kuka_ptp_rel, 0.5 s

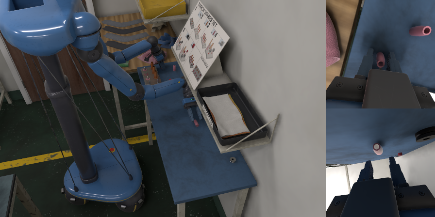R joints -9 24 62 -56 -98 -79, 555 -327 46, -6 -83 -55, 100 -8 0, 38. L joints 7 12 90 1 -87 -4, 570 268 18, 27 1 -96, 5 -100 0, 32. Torso joints 702. Base. Camera 18 -1366 1196, 23 70 -68, 94 -35 -4

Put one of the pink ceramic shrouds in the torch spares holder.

R: PTP_REL {A1 0.04, A2 0.56, A3 -2.30, A4 0.24, A5 0.80, A6 1.55}
